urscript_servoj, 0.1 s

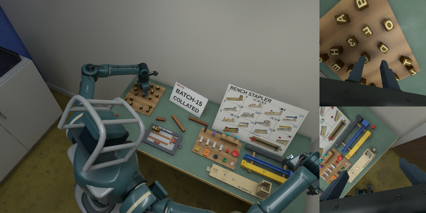R joints 125 55 -98 52 -89 102 -172, 531 -517 384, 29 -5 -96, -20 -98 -1, 110. L joints 96 58 -110 83 96 -76 2, 504 382 63, 0 -1 -100, -37 -93 1, 34. Torso joints 353. Base. Camera -37 -395 1203, 38 45 -81, 76 -65 1
servoj([2.1824, 0.9597, -1.7040, 0.9156, -1.5595, 1.7830, -3.0084]) # right
rq_move(0) # right
servoj([1.6827, 1.0203, -1.9156, 1.4558, 1.6682, -1.3217, 0.0320]) # left
rq_move(176) # left
set_torso([0.353])
set_base([0.000, 0.000, 0.0000])

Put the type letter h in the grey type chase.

servoj([2.1832, 0.9567, -1.7041, 0.9099, -1.5597, 1.7844, -3.0110]) # right
servoj([1.6566, 1.0000, -1.9108, 1.2325, 1.7069, -1.3233, -0.0066]) # left
set_torso([0.351])
